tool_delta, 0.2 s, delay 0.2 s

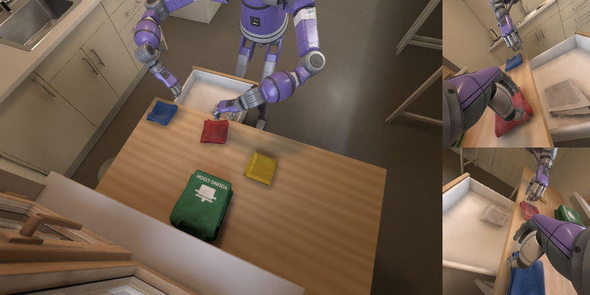R -316 895 774, -8 100 5, 81 10 -58, 42, tips 15 18 124, 21 75 125, 4 76 125, -13 76 121. L -57 918 620, -16 99 3, 97 17 -18, 42, tips 15 -19 124, 21 -75 125, 4 -75 125, -12 -76 121. Base. Camera 1816, -7 90 44, 100 8 0

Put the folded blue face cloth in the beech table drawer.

R436523522511491482499t500500500r500500500 L467503506505499497501t500500500i500500500m500500500r500500500 B500500500
